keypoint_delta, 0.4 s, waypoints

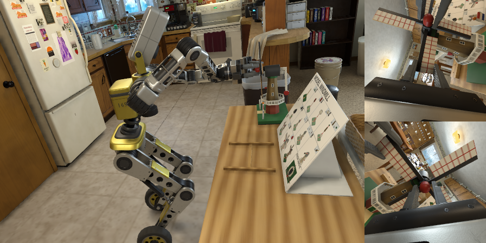R 306 376 1232, 98 -3 -22, -9 -96 -26, 34. L 355 401 1340, 61 -8 -79, 1 100 -10, 39. Base. Camera 624, -7 43 90, 99 16 0

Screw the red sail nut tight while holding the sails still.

R500501500491491455510507544 L500500500500489500500511498 B500500500
